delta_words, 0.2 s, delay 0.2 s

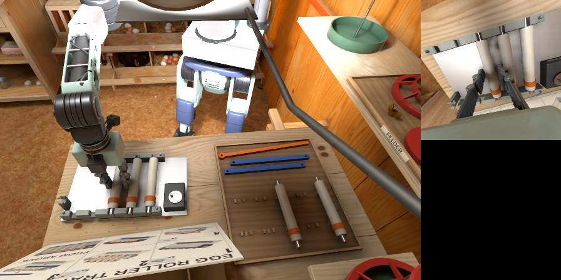R -238 627 344, 0 100 0, 100 0 7, 36. Base. Camera 662, 3 78 62, 100 -4 0

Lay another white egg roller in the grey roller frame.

R up 7 tipaway 0 close 1 B500500500
